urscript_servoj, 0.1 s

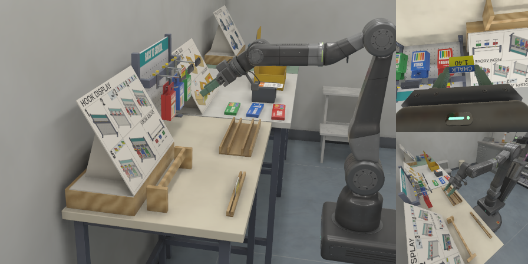R joints 0 8 86 2 35 -2, 597 -56 1048, 78 3 -63, -3 100 1, 59. Torso joints 251. Base. Camera 243 1537 1508, 22 -91 -35, -97 -24 1
servoj([-0.0070, 0.1312, 1.5042, 0.0390, 0.6118, -0.0409])
rq_move(118)
set_torso([0.251])
set_base([0.000, 0.000, 0.0000])

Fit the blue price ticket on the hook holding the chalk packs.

servoj([0.1104, 0.1945, 1.3614, 0.1694, 0.7026, -0.2127])
rq_move(133)
set_base([0.000, 0.000, 0.0002])
